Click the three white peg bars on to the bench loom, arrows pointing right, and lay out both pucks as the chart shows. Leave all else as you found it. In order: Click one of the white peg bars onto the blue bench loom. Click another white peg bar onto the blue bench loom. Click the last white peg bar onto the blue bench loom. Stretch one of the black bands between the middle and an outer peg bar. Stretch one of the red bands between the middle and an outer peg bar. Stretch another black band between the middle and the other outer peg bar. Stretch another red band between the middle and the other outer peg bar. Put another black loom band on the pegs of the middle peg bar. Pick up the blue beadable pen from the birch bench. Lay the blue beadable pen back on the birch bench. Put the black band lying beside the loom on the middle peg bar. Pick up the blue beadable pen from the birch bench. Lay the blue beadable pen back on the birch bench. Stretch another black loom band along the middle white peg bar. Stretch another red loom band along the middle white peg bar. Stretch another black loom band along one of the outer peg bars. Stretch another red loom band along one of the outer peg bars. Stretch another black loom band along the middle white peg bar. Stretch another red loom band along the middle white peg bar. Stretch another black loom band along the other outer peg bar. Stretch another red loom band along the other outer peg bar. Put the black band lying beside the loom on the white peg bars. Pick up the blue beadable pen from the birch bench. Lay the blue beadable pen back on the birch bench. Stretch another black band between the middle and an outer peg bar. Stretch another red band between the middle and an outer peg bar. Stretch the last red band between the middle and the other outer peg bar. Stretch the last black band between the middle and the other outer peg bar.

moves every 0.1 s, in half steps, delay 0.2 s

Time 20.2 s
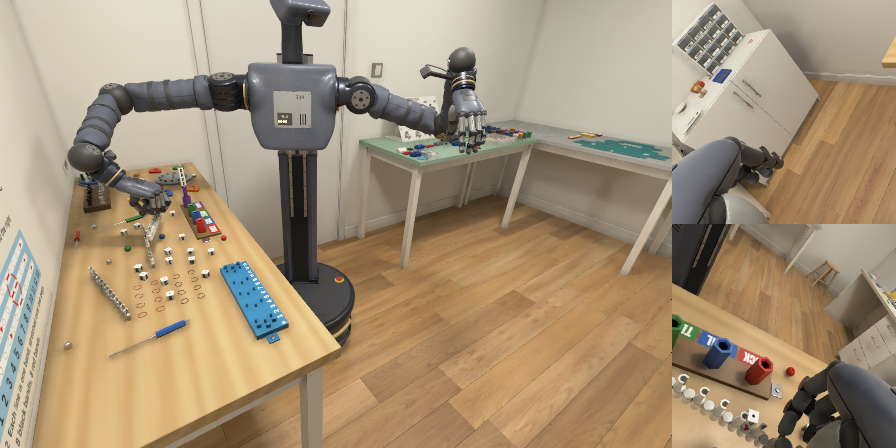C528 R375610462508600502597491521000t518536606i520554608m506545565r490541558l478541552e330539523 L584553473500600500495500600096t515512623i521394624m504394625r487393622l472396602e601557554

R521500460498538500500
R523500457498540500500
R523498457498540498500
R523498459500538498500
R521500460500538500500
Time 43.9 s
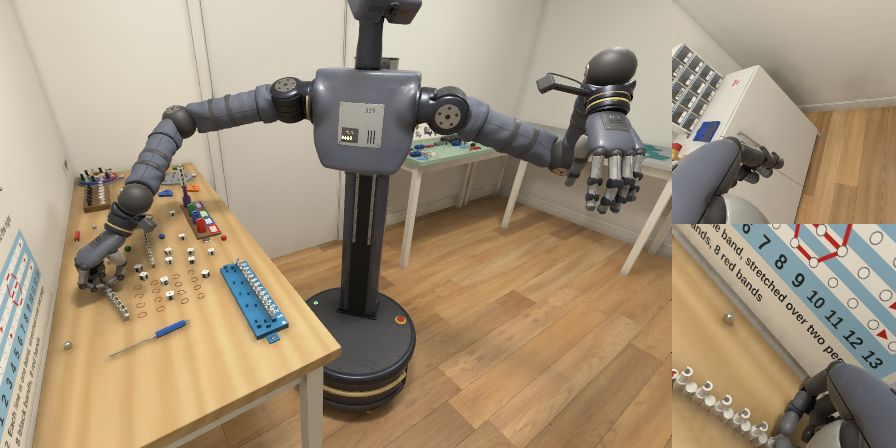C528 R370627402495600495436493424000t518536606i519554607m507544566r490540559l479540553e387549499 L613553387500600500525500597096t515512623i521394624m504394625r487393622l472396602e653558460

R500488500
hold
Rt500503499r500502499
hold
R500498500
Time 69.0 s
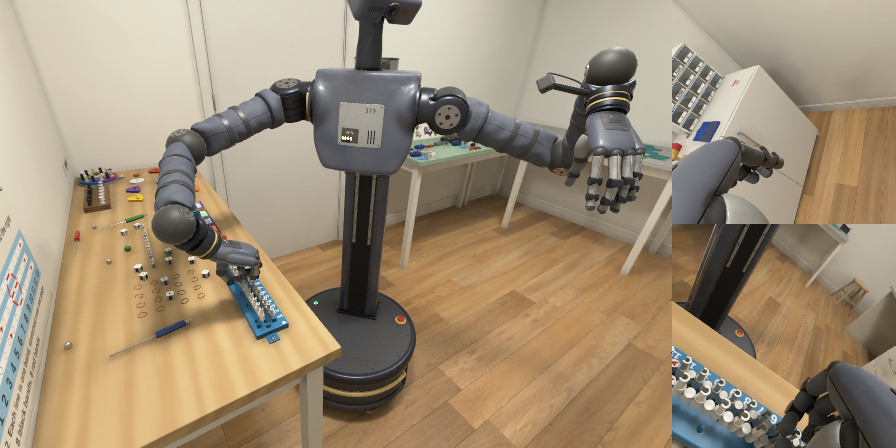C528 R453619402504600505585494553000t517536606i519554608m506544568r491541560l479540555e408557455 L614553387500600500525500597096t515512623i521394624m504394625r487393622l472396602e653558460

hold
hold
R500502500
R500504500
R500504500500502500500
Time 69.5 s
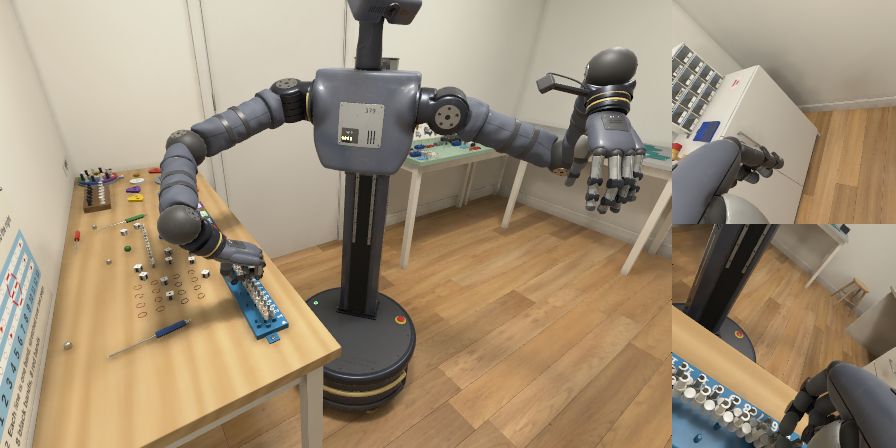C528 R454620403504600506585493553000t517536606i519554608m506544568r491541560l479540555e408558455 L614553387500600500525500597096t515512623i521394624m504394625r487393622l472396602e653558460

R500504500
hold
hold
hold
hold
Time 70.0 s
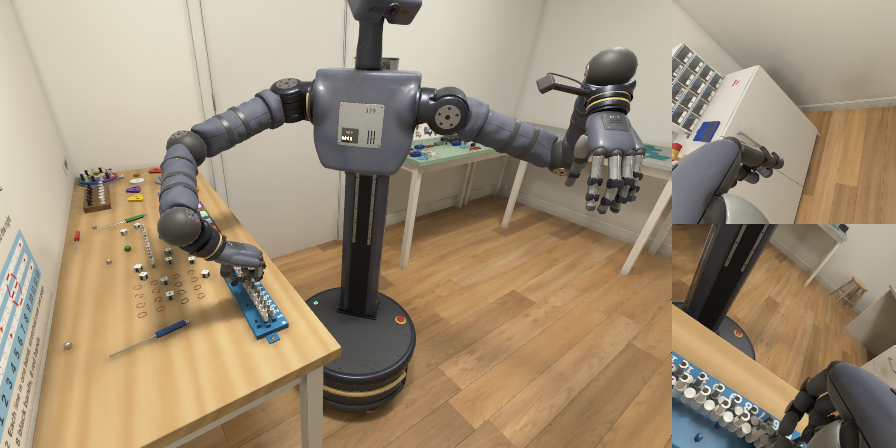C528 R454621403504600506585493552000t517536606i519554608m506544568r491541560l479540555e408558456 L614553387500600500525500597096t515512623i521394624m504394625r487393622l472396602e653558460

R500500502
R500502502
R498506502
R498508500
R500510500
R500508500
R500506500
hold
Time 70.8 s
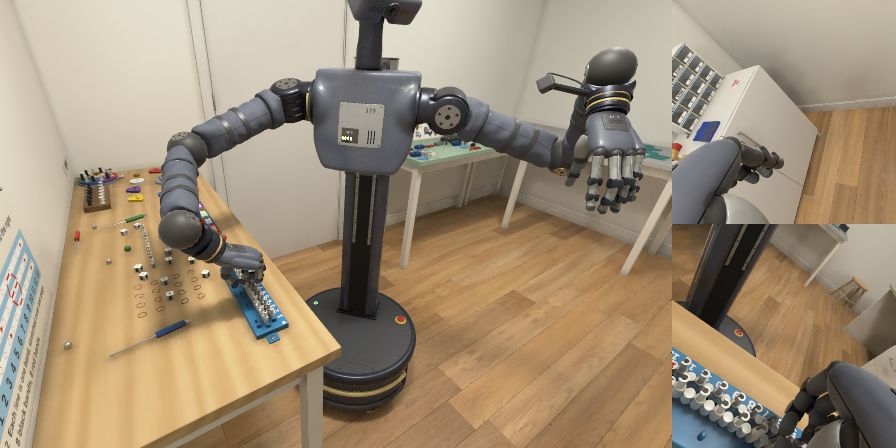C528 R454623403504600506585493552000t517536606i519554608m506544568r491541560l479540555e409559456 L614553387500600500525500597096t515512623i521394624m504394625r487393622l472396602e653558460

hold
R500500500
hold
Rt501502500
Rt500501500i500499500
Rt500499500i500501500
Rt500497500i500502500
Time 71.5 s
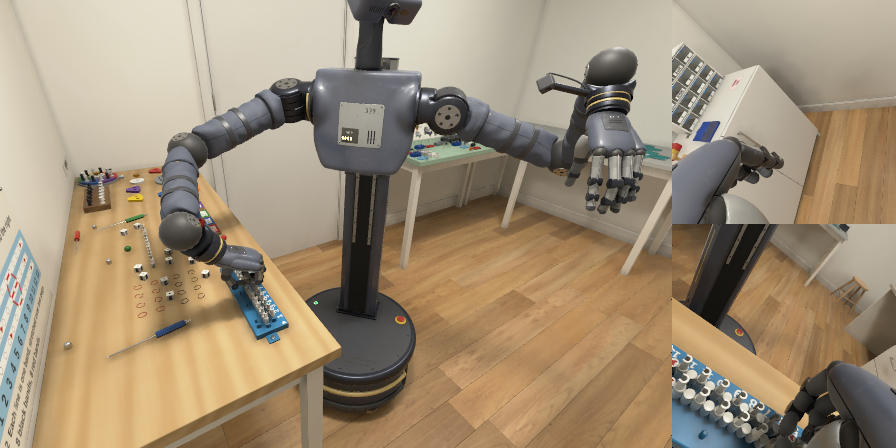C528 R454623403504600506585493552000t517536606i519554608m506544568r491541560l479540555e409559456 L614553387500600500525500597096t515512623i521394624m504394625r487393622l472396602e653558460

Rt500496500i500504500
Rt500497500i499506500m500500502r500500502l500500501
Rt500499500m500499503l500500502
Rm500499504r500500504l500500503
Rm500499503r499500502
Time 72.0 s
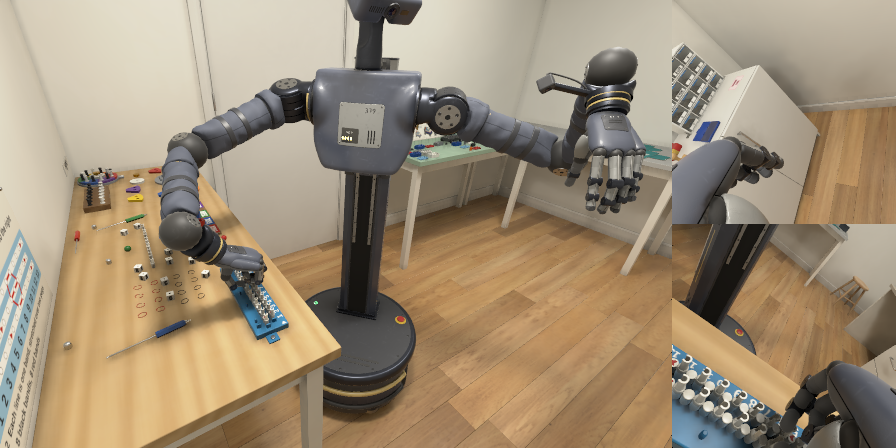C528 R454623403504600506585493552004t517533606i518559608m506544569r491541561l479540555e409559456 L614553387500600500525500597096t515512623i521394624m504394625r487393622l472396602e653558460

Rm500500502r499500502l500500502
R500498500m500501502r500500502
R498494500498500502500r500500502l500499501e497488496
R498490498495500507500m500501502
R493490495488500514500
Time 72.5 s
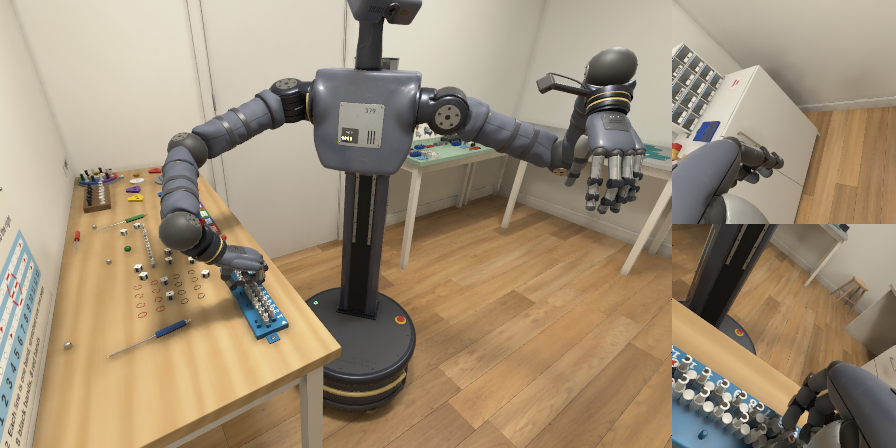C528 R454623403504600505585494552004t517533606i518561608m506543573r490541565l479540559e409558456 L614553387500600500525500597096t515512623i521394624m504394625r487393622l472396602e653558460

R488494492484500521500
R488500492484500521500
R491508494487500517500
R495514497492500510500
R498518498
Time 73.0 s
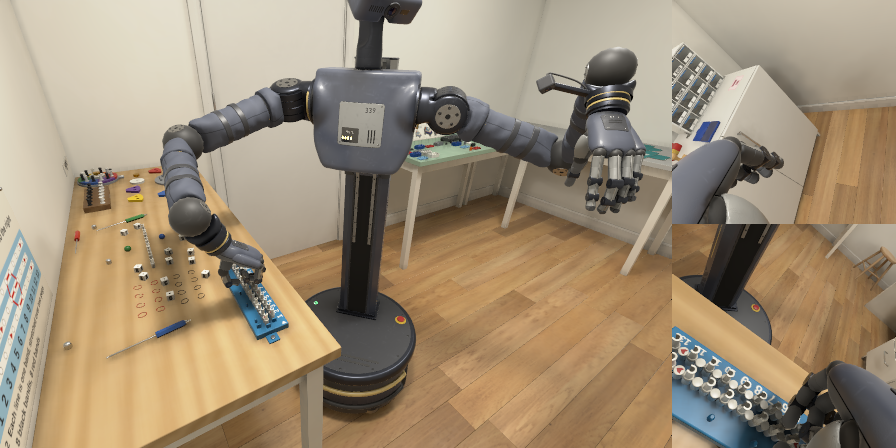C528 R451622401488599493584514552004t517533606i518561608m506543574r490540566l478539559e406555457 L614553387500600500525500597096t515512623i521394624m504394625r487393622l472396602e653558460

R498524500
R496530499
R494534499
R491540498i498504506
R491544498i498505507
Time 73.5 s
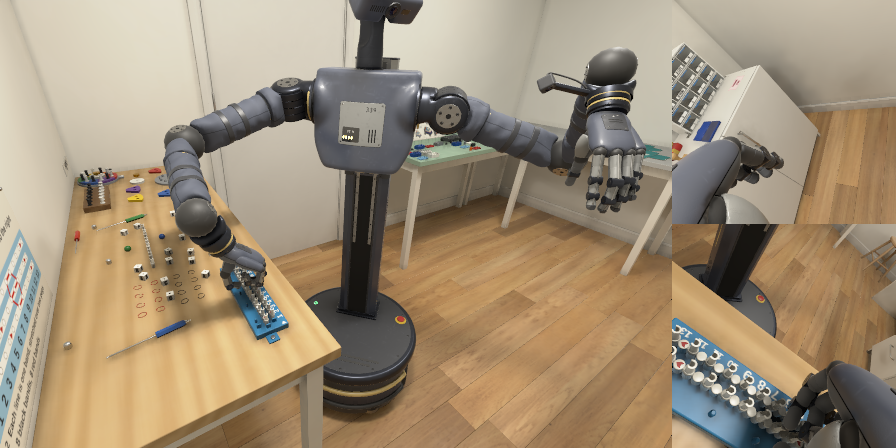C528 R452624401487599491584515552002t517533606i519557603m506543574r490540566l478539559e406556457 L614553388500600500525500597096t515512623i521394624m504394625r487393622l472396602e653558460

R489546498i498507509
Ri497509510
Ri497512512
Ri496513513
Ri496515514
R487542494i496516513
R487538494
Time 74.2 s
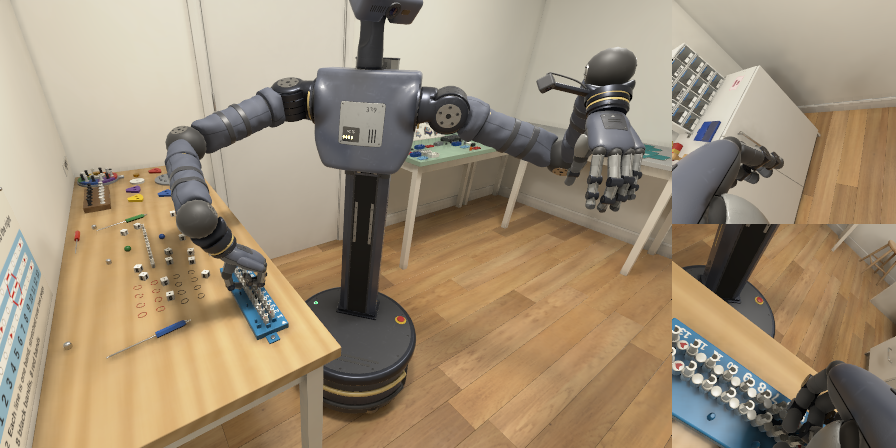C528 R452624401488599491584514552001t517533606i520555602m506544574r490540566l478539559e407557457 L614553388500600499525501597096t515512623i521394624m504394625r487393622l472396602e653558460

R487530494t500499500i495518513
R489516494i495519512
R489502496501502504500
R487492498500506502500i496517509
R486484503500512498500e484484513
R479482508501518496500
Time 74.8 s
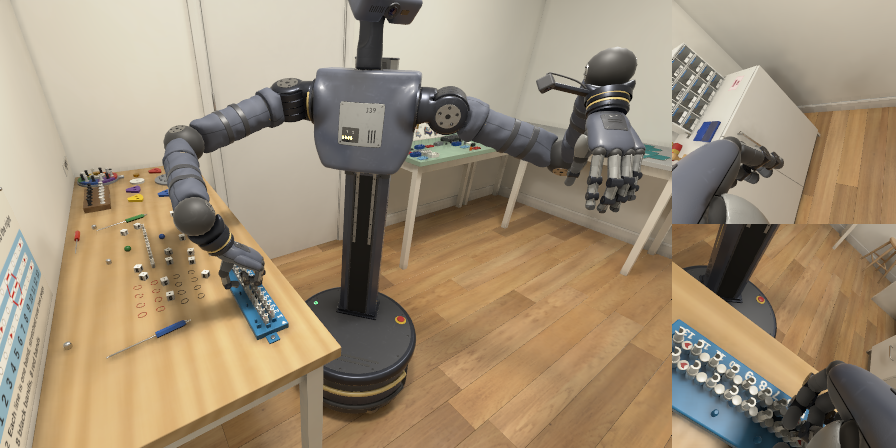C528 R450622400487599492585515551006t517532606i517563609m506544574r490540566l478539559e405555458 L613553388500600500525500597096t515512623i521394624m504394625r487393622l472396602e653558460

R470484512501526494500i499503501
R460490515500532490500i502491495
R454496517502534487500i502488494
R452500517502536489500i502490495
R454500517502538489500
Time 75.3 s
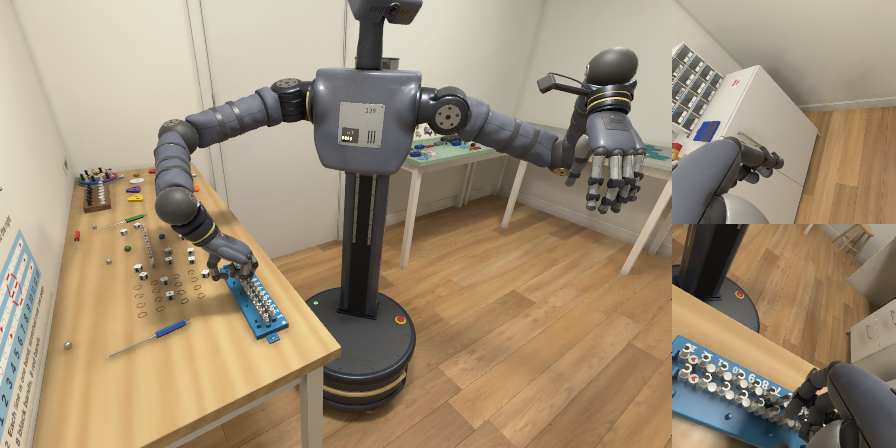C528 R443619403492600495594510532010t517532606i516569612m506544574r490540566l478539559e398553467 L614553387500600500525500597096t515512623i521394624m504394625r487393622l472396602e653557460

R456498516502538489500
R454500517502536487500
R454500517500536488500
R454500517500536490500
R455498518501536492500
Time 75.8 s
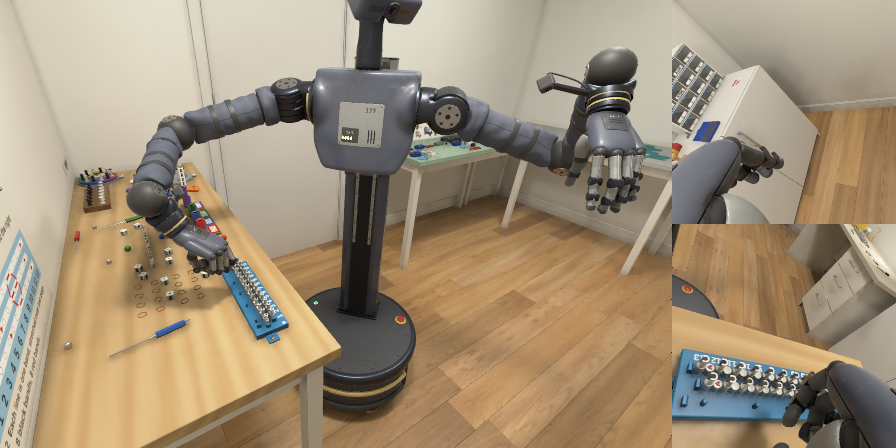C528 R431619408501600499600499498006t517532606i518563608m506544574r490540566l478539559e392553481 L614553387500600500525500597096t515512623i521394624m504394625r487393622l472396602e653557460

R455498518501538494500e483482550
R457496520501538496500
R459494520500538498500
R459496522500538500500
R459496522500538500500
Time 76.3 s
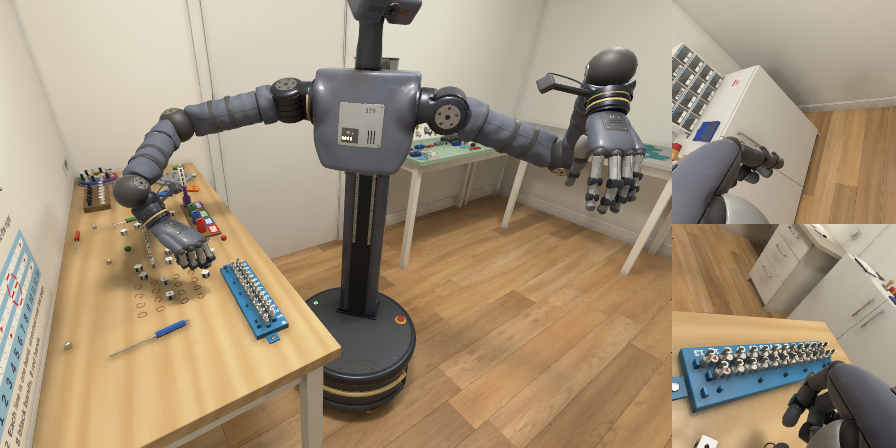C528 R419618412506600498593493464006t517532606i518562608m506544574r490540566l478539559e388549495 L613553387500600500525500597096t515512623i521394624m504394625r487393622l472396602e653558460

R457494522500538500500
R457494522500538500500
R459494522500538500500
R459494522500538500500
R459496522500538500500
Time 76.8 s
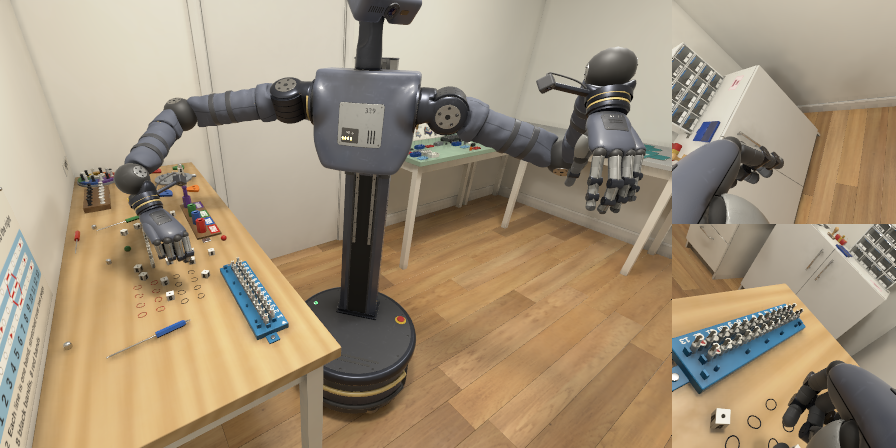C528 R408616418505600496575493434006t517532606i518562608m506544574r490540566l478539559e386544509 L613553387500600500525500597096t515512623i521394624m504394625r487393622l472396602e653558460

R462496523500538500500
R464498525500538500500
R464498527500538500500
R469500528500538500500
R469500528500538500500
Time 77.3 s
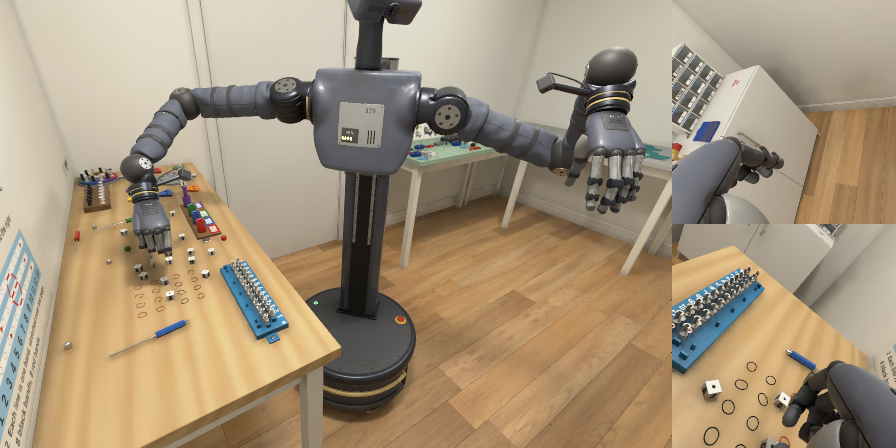C528 R397615424504600494547493412006t517532606i518562608m506544574r490540566l478539559e386538520 L613553387500600500525500597096t515512623i521394624m504394625r487393622l472396602e653558460

R469500528500538500500
R469500528500538500500
R471500530500538500500
R471502530500538500500
R471502528500540500500
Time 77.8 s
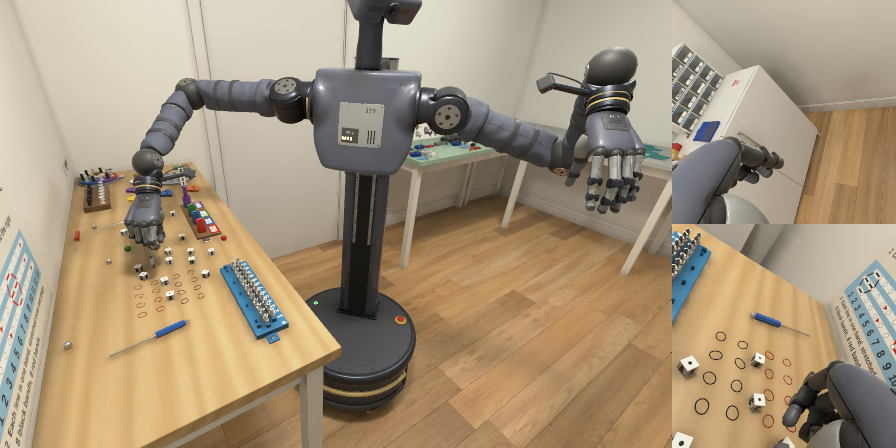C528 R389615431501600493514493401006t517532606i518562608m506544574r490540566l478539559e388532529 L613553387500600500525500597096t515512623i521394624m504394625r487393622l472396602e653558460

R471502528500540500500
R471500530500538500500
R471502532500538500500
R473502531500540500500
R476504533500540500500
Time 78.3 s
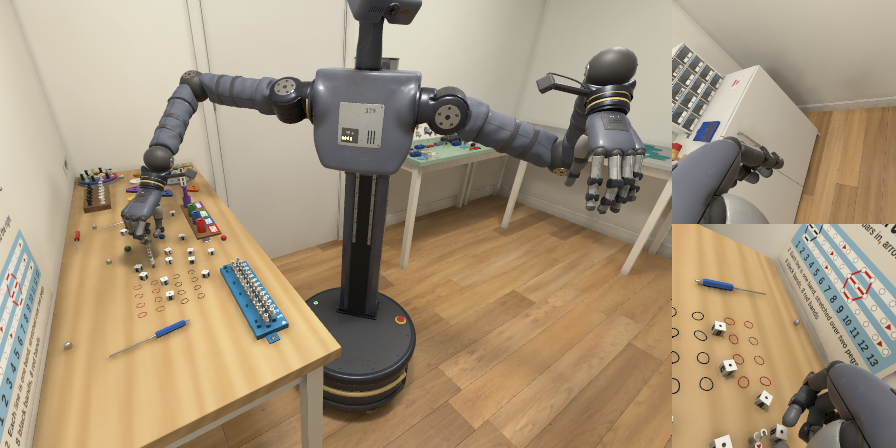C528 R381615439499600493479493402006t517532606i518562608m506544574r490540566l478539559e390527535 L613553387500600500525500597096t515512623i521394624m504394625r487393622l472396602e653558460

R477504533500540500500
R477504533500540500500e508508519
R477504533500538500500
R477504533500538500500
R478506535502538500500
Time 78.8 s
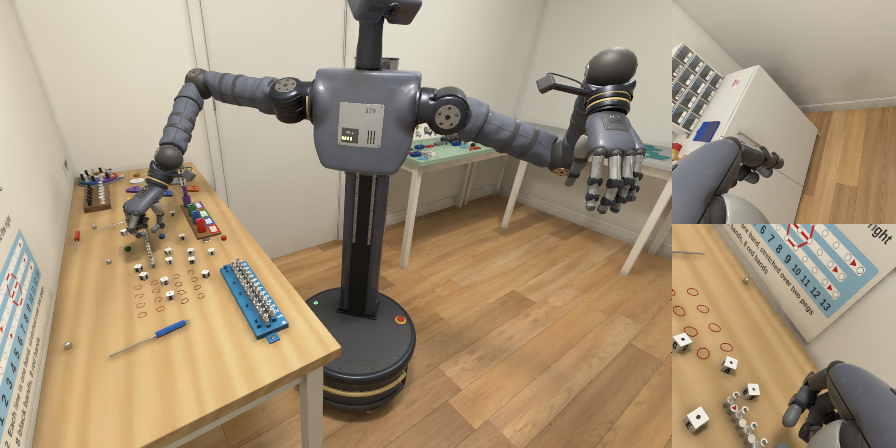C528 R375617448497600494446493416006t517532606i518562608m506544574r490540566l478539559e392528540 L614553387500600500525500597096t515512623i521394624m504394625r487393622l472396602e653558460

R479506532502538500500
R481504528500534502500
R484504525500528502500
R487504519500522500500
R492502512500514500500
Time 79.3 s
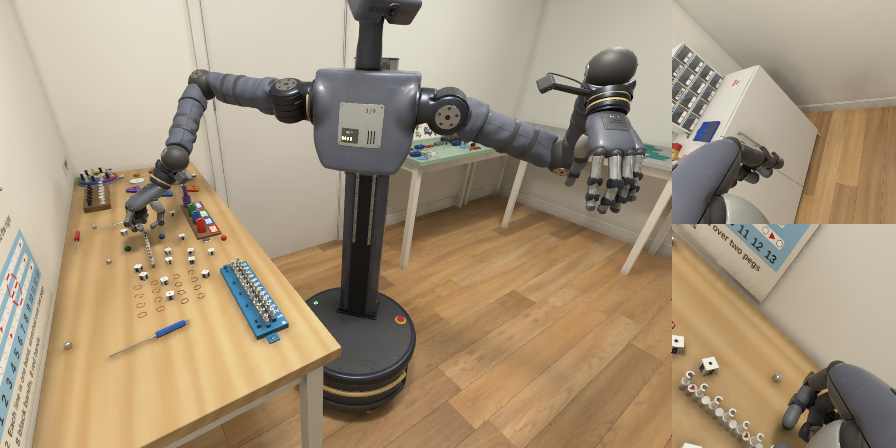C528 R369618456494600495421493439006t517532606i518562608m506544574r490540566l478539559e393528542 L614553387500600500525500597096t515512623i521394624m504394625r487393622l472396602e653558460

R497500505500506500500
R500500502
hold
hold
R497508496t500499500i500498499
R493518493t501501499i501496498m500500498r500500498l501500499
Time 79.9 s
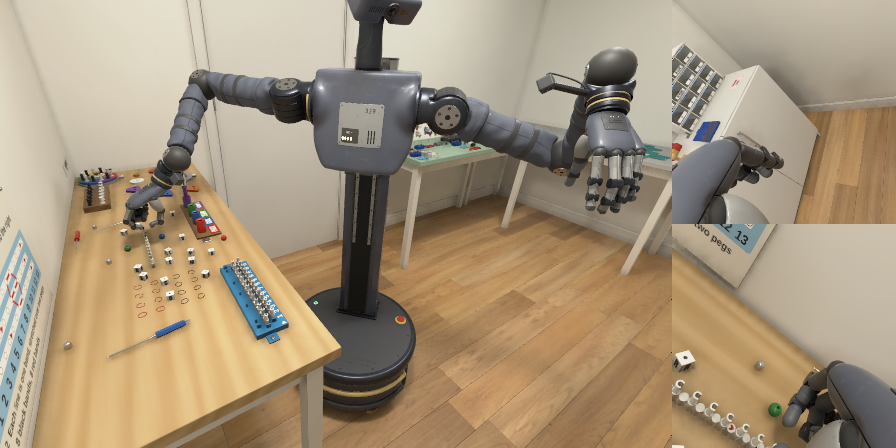C528 R367618458494600496416493446006t517532606i518562608m506544574r490540566l478539559e393528542 L614553387500600500525500597096t515512623i521394624m504394625r487393622l472396602e653558460

R490528492t500499500i500498499m500500499r500499500l501500500
R490532492t500502499i500497499m500500499r500500499l500500499
R495530493t500501501i500501501m500500501r500500501l500500501
R497524496
R500518500
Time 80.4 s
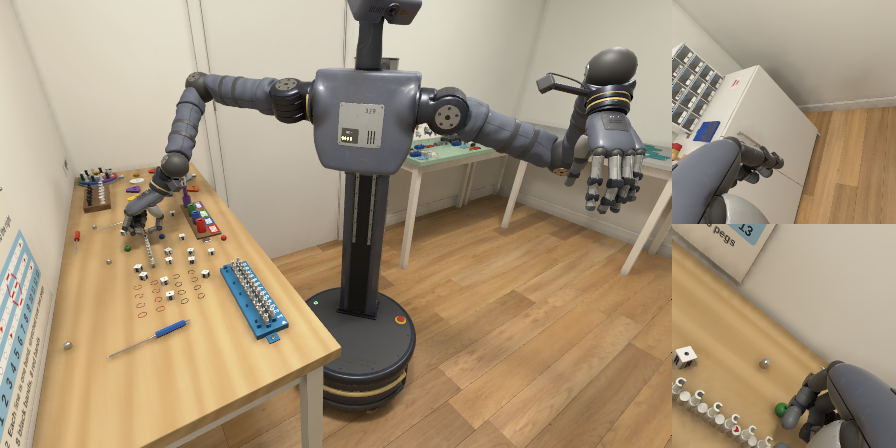C528 R365624457494600496416493445004t518533606i518559607m506543573r490540565l479539559e391530537 L613553387500600500525500597096t515512623i521394624m504394625r487393622l472396602e653558460

R500512500m500500501
R500506500
hold
hold
Rt500505500i500495500
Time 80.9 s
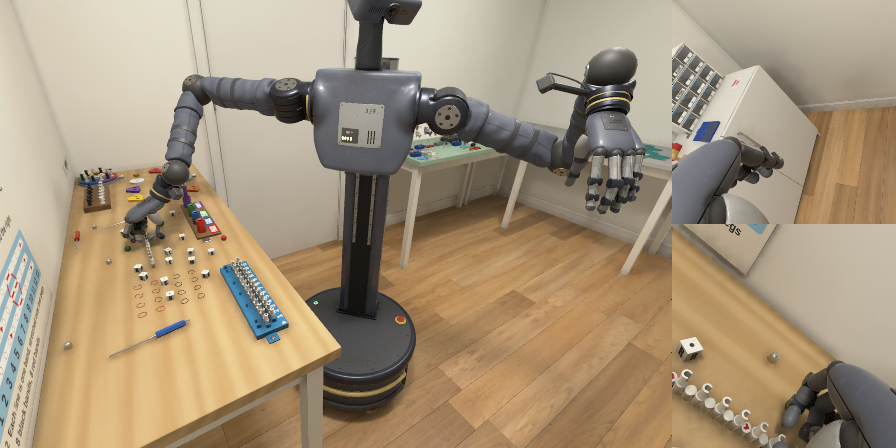C528 R365628456494600496416493445004t518533607i518561608m506543574r490540566l479539560e390531535 L613553387500600500525500597096t515512623i521394624m504394625r487393622l472396602e653558460

hold
Ri501495500
Ri501495500
Rt500496499i500499499
Rt500499498i500498498m500500499r500500499l500500499
Rt500501498i500497498m500500497r500500497l501500497
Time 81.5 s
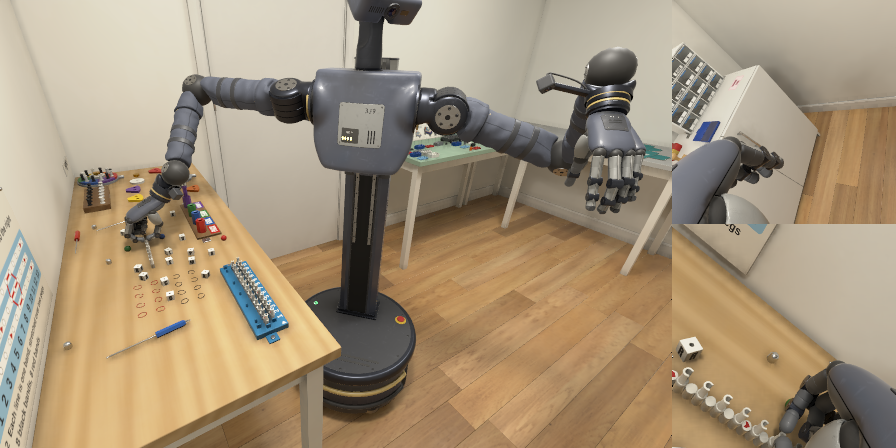C528 R365628456494600496416493446000t518537607i519555609m506543574r490540566l479539560e390531535 L614553387500600500525500597096t515512623i521394624m504394625r487393622l472396602e653558460

Rt500504499i500496499
Rm500500497r500500497l501501497
Rm500500497r500500497l500500498
Ri501496498m500500497l500500498
Rm500500497r500500497l500500498
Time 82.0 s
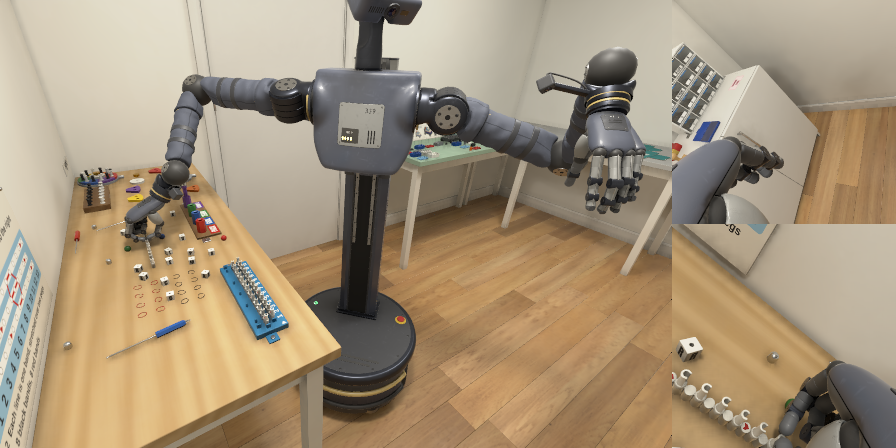C528 R365628456494600496416493446000t517536606i519554608m506543571r490540562l479540556e390531535 L614553387500600500525500597096t515512623i521394624m504394625r487393622l472396602e653558460

Rm500500497l500501498
hold
Rm500501497r500501498l500501499
R500498500
R500492500
R500486500r499501499l500501499
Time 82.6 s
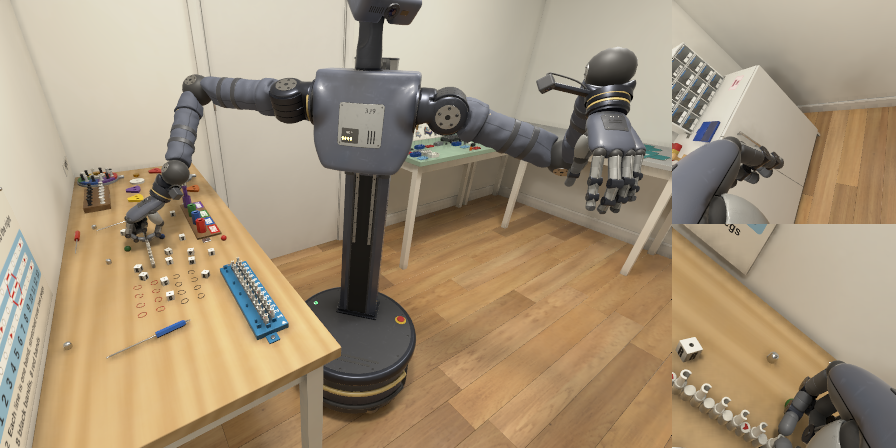C528 R365628456494600496416493446000t518536606i519554608m507544565r490541558l478541553e390531536 L614553387500600500525500597096t515512623i521394624m504394625r487393622l472396602e653558460

R500482500
R500484500
hold
R500498500
hold
